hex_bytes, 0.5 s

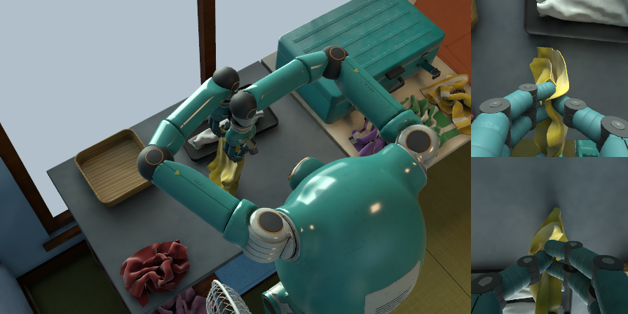R 41 1454 902, -3 100 -2, -86 -3 -52, 0, tips 0 -6 144, 12 3 145, -12 3 146. L -6 1452 987, -3 100 -1, 85 3 52, 0, tips 0 10 144, 12 -2 147, -12 -2 145. Base. Camera 2466, 2 85 52, 100 -2 0

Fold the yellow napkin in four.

802AE563E800800800FFF80080080080080080080080080080551A640800800800FFF800800800800800800800800800800800800
